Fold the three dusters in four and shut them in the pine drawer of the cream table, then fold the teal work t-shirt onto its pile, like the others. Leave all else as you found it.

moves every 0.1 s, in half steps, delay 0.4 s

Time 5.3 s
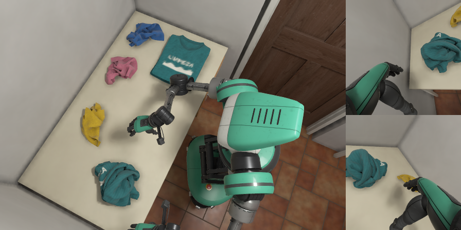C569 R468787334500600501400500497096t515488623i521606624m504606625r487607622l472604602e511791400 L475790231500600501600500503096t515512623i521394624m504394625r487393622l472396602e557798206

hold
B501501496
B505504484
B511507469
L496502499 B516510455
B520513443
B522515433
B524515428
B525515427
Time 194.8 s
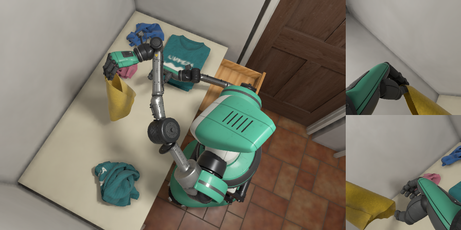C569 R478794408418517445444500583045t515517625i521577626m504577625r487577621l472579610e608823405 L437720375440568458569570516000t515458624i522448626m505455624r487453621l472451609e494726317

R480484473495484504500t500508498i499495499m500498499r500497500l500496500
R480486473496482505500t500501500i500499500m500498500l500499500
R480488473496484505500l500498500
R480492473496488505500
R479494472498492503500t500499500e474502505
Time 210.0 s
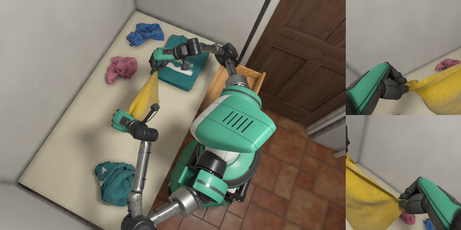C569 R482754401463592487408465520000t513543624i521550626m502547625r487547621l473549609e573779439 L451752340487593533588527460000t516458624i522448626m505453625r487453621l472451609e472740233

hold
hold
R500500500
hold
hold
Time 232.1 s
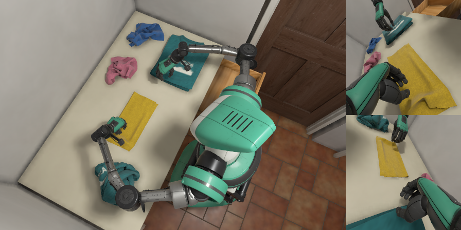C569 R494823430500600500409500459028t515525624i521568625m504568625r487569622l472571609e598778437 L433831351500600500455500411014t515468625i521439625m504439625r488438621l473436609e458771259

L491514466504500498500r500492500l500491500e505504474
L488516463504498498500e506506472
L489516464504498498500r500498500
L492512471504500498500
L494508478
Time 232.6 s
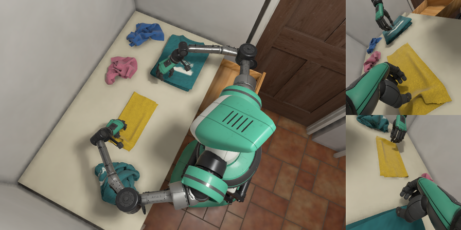C569 R494823430500600500409500459028t515525624i521568625m504568625r487569622l472571609e598778437 L431832347501600502455502411037t515479625i521427625m504427625r488427622l473425610e459771257

hold
L500500497
hold
hold
L498506499500498500500
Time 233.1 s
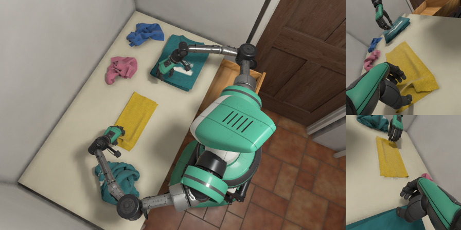C569 R494823430500600500409500459028t515525624i521568625m504568625r487569622l472571609e598778437 L429836340502600505455505411042t515482625i521425625m504425625r488424622l473422610e460773251

L500516497
L501528496
L501532496501500498500
L501530496
L500520497
L500512497
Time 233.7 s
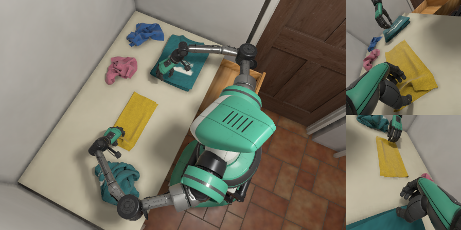C569 R494823430500600500409500459028t515525624i521568625m504568625r487569622l472571609e598778437 L429838339502600505456505410042t515482625i521425625m504425625r488424622l473422610e460774250

hold
hold
hold
L500500500
L500502500
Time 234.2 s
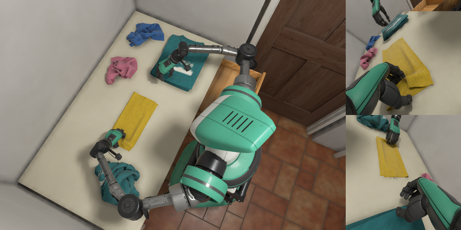C569 R494823430500600500409500459028t515525624i521568625m504568625r487569622l472571609e598778437 L429844338503600505456506410042t515482625i521425625m504425625r488424622l473422610e461777251

L502506501
L503508500
L501510498
hold
L500508500
hold
hold
L501508498t500499500
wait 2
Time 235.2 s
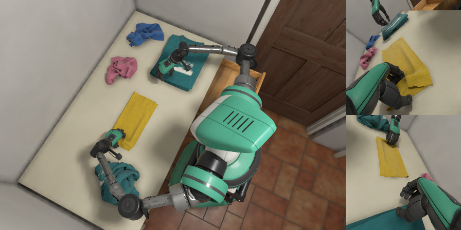C569 R494823430500600500409500459028t515525624i521568625m504568625r487569622l472571609e598778437 L429844339502600505456505410042t515482624i521425625m504425625r488424622l473422610e461777251

Lt500495500i500505500m500505500r500505500l500503500
hold
Li500505500m500505500r500505500l500503500
Lt500495500i500505500m500505500r500505500l500503500
Lt500494500i500505500m500505500r500505500l500504500
L502506501i500505500m500505500r500505500l500504500
Lt500493500i500505500m500505500r500505500l500504500
Lt500493500i500505500m500505500r500505500l500505500
Lt500492499i500506500m500505500r500505500l500505500
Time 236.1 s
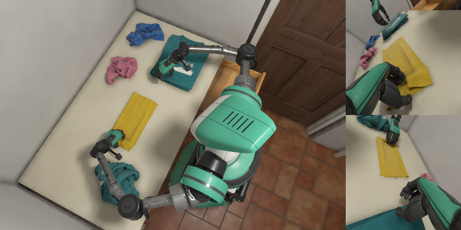C569 R494823430500600500409500459028t515525624i521568625m504568625r487569622l472571609e598778437 L429844338502600504456505410035t515481625i521431625m504431625r488431622l472426610e461777251

L503508500t500491499i500506500m500505500r500505500l500506500
Lt500491499i500506500m500505500r500505500l500506500
Li500506500m500505500r500505500l500506500
Lt500493500i500507500m500505500r500505500l500506500
Lt500493500i500507499m500506500r500505500l500506500
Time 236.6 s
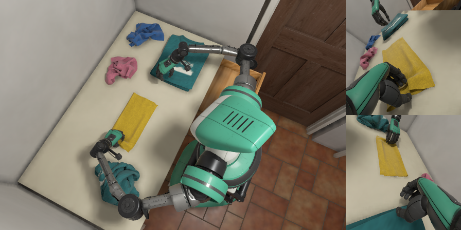C569 R494823430500600500409500459028t515525624i521568625m504568625r487569622l472571609e598778437 L429844338502600504456505410023t515477625i521439626m504439625r488439622l472433610e461777251

Lt500493500i500508498m500506500r500505500l500506499
Lt500491499m500506499r500505500l501506499
Lt500490499m500505499r500505500l501506500
Lt501488497i499505498m500503498
Lt503474490i498513494m501507496
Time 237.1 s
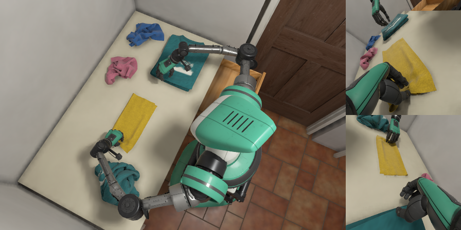C569 R494823430500600500409500459028t515525624i521568625m504568625r487569622l472571609e598778437 L429844339502600505456506410009t515470625i521446627m504446626r488446622l472442610e461777251

Lt505462482i497520490m501511494
Lt506460479i498522489m501512494
hold
Li497522489
L500510497
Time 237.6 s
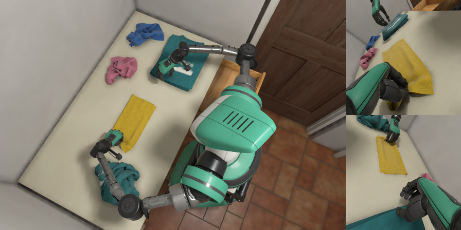C569 R494823430500600500409500459028t515525624i521568625m504568625r487569622l472571609e598778437 L429844339502600505456506410000t514466625i521450625m504450626r488453622l473450610e461778251

hold
L500508497t506460479
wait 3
L500510497
hold
hold
L500508497
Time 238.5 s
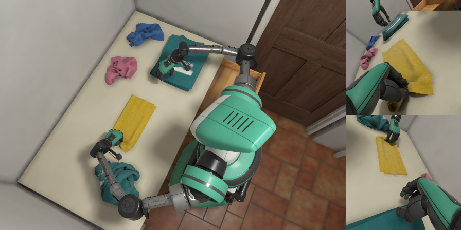C569 R494823430500600500409500459028t515525624i521568625m504568625r487569622l472571609e598778437 L429844339503600505456506410000t514464625i521451625m502451625r488453622l473451609e461778251

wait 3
L500494500497500500500
L500484500496498502500
L504470505495498504500
L506456509493500502500
L508450516493500502500
L508452519496500502500
L510456523
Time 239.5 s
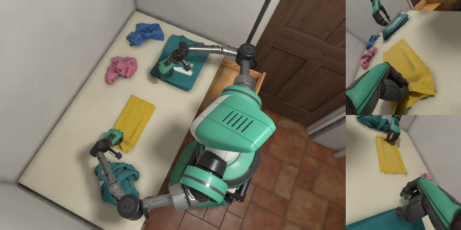C569 R494823430500600500409500459028t515525624i521568625m504568625r487569622l472571609e598778437 L429842339502600503457504410000t515463625i522451625m502452625r488454622l473451609e461777251

L515460526e495478514
L516462532
L516466535
L518468539
L520470540
